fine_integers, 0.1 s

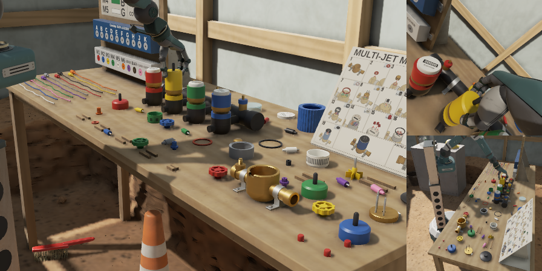R 619 -246 140, 1 0 -100, 90 -43 1, 49, tips 14 14 124, 24 77 125, 5 78 124. Base. Camera -943 -1023 504, 87 37 -32, 39 -92 1
61930,-24573,13970,26485,16791,80,4878,1443,1415,12416,2369,7746,12474,548,7839,12406,0,0,0

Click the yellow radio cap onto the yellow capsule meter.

61815,-24541,13764,26573,16834,-48,3377,1987,6550,10418,2112,5147,11819,522,5330,11591,8,0,3
